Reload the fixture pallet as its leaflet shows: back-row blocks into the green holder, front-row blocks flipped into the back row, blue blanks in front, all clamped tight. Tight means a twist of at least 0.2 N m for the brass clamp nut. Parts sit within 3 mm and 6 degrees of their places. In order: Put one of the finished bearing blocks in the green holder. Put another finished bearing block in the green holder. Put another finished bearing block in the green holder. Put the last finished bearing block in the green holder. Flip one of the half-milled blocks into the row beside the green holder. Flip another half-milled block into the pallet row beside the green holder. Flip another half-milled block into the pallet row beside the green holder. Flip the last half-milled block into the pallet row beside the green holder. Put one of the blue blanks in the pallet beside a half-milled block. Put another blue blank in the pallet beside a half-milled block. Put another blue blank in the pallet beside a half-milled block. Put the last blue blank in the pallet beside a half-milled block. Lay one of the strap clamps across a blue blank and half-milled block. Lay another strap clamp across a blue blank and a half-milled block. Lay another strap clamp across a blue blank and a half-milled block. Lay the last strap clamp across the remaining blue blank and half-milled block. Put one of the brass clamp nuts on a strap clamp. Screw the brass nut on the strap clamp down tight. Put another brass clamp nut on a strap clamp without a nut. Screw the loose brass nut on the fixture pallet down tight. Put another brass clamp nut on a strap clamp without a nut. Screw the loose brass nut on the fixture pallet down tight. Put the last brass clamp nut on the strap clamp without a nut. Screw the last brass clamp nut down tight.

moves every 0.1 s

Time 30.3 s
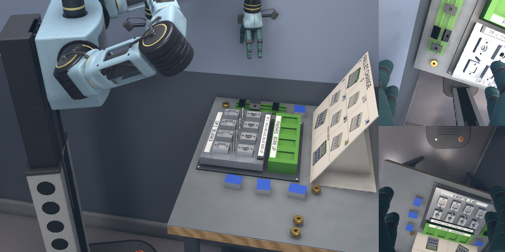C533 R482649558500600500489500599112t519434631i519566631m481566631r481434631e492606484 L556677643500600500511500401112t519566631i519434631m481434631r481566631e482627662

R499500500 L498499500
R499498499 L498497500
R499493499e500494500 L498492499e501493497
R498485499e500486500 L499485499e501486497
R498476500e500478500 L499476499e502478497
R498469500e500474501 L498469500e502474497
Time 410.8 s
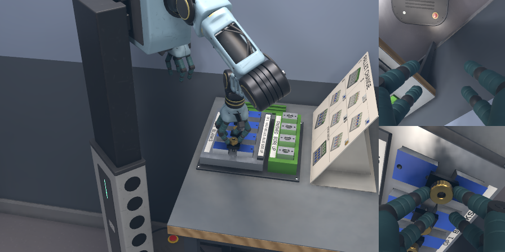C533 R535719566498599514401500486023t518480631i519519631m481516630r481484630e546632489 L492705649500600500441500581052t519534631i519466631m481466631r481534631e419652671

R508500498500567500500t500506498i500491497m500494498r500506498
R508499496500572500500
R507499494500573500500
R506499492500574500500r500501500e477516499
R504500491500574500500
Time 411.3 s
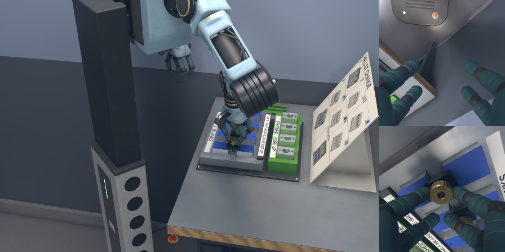C533 R539719564510599510434499575022t518481631i519519631m481510628r481489628e540637488 L492705649500600500441500581052t519534631i519466631m481466631r481534631e419653671

R502499490500575499500
R500499489499575499500
R498499489499575500500
R496500490500574500500
R494500491500574500500
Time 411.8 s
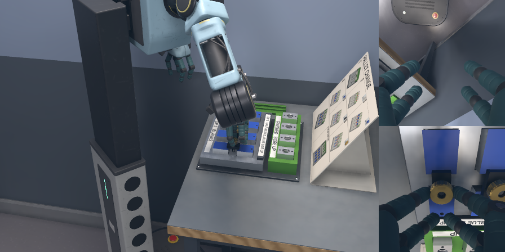C533 R540719560513599497522500598022t518481631i519519631m481510628r481490629e528644489 L492705649500600500441500581052t519534631i519466631m481466631r481534631e419653671

R492499492500574500500
R490499493499574500500
R489499496499574500500
R488500498499574500500
R488500500500574500500
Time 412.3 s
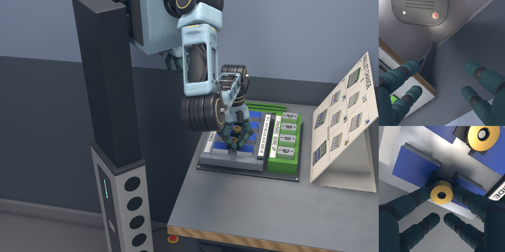C533 R537719557503599487598500520022t518481631i519519631m481510628r481490629e509652494 L492705649500600500441500581052t519534631i519466631m481466631r481534631e419653671

R489499502500574500500
R489499504500574500500
R490500506499574500500
R492500508499574500500
R493500509499574500500e454501549
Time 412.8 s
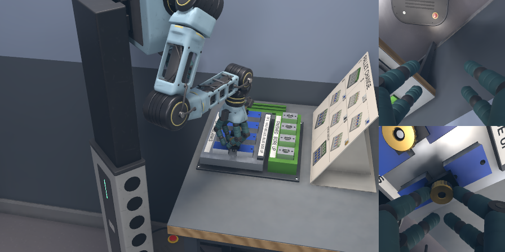C533 R533719558489599491566500425022t518481631i519519631m481510628r481490629e487657508 L492705649500600500441500581052t519534631i519466631m481466631r481534631e419653671

R496499510500574500500e457497551
R497499510500570500500e462494551
R499499507500551500500
R499500504
hold
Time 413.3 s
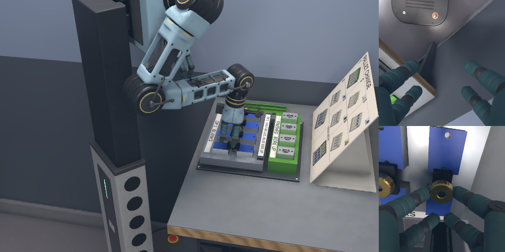C533 R531719562486599502488500401022t518481631i519519631m481510628r481490629e473655524 L492705650500600500441500581052t519534631i519466631m481466631r481534631e419653671

hold
hold
R499499500
R499499500500496500500t500503499i500496499
R499499498500488500500t500501500i500501500
